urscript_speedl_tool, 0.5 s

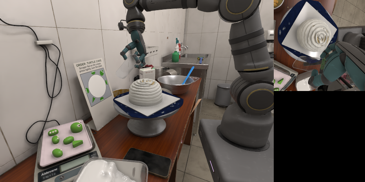R -29 90 518, -52 71 -46, 75 65 15, 23, tips 13 15 91, 13 64 91, 5 38 52. Base. Camera 1182, -1 35 94, 100 3 0

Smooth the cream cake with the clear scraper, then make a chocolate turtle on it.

speedl(in_tool([-0.007, 0.004, 0.009, 0.06, 0.09, 0.19]), a=5)
rq_move(228)
set_thumb([0.000, -0.003, 0.000])
set_index([0.000, 0.003, 0.001])
set_middle([0.000, 0.000, 0.000])
set_base([0.000, 0.000, 0.000])
